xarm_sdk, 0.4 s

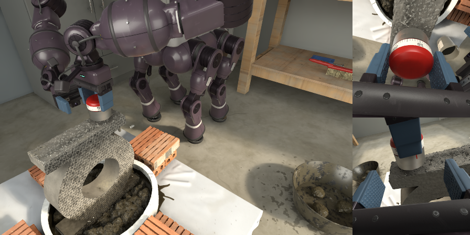R 733 154 381, 4 100 -1, 100 -4 0, 94. L 732 234 407, 0 0 -100, 12 -99 0, 61. Camera 1028 761 748, -63 -52 -58, -64 77 0
right.set_servo_cartesian([732.7, 154.0, 380.8, 169.1, -89.6, 98.8])
right.set_gripper_position(850)
left.set_servo_cartesian([731.9, 234.5, 407.1, -179.9, 0.1, 6.9])
left.set_gripper_position(551)

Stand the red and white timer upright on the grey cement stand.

right.set_servo_cartesian([732.6, 154.0, 380.7, 183.6, -89.5, 84.2])
left.set_servo_cartesian([731.2, 235.6, 404.1, -179.9, 0.1, 6.9])
left.set_gripper_position(462)
